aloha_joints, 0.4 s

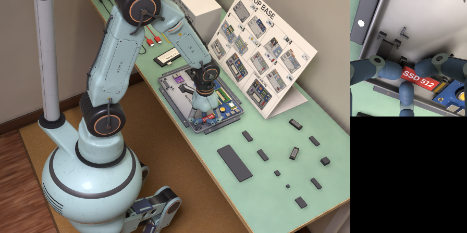R joints 22 6 135 2 27 -8, 279 -139 9, 0 -6 -100, 96 -27 2, 19, tips 0 -17 131, 17 7 132, -16 6 132. Torso joints 153. Base. Camera -447 -752 1199, 43 46 -78, 73 -69 0
[0.392, 0.108, 2.361, 0.039, 0.468, -0.147, 0.13, 0.000, -0.017, 0.131, 0.017, 0.007, 0.132, -0.016, 0.006, 0.132, 0.153, 0.000, 0.000, 0.000]

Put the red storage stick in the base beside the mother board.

[0.426, 0.117, 2.313, 0.150, 0.523, -0.276, 0.15, 0.000, -0.018, 0.131, 0.017, 0.008, 0.132, -0.017, 0.007, 0.132, 0.153, 0.000, 0.000, 0.000]
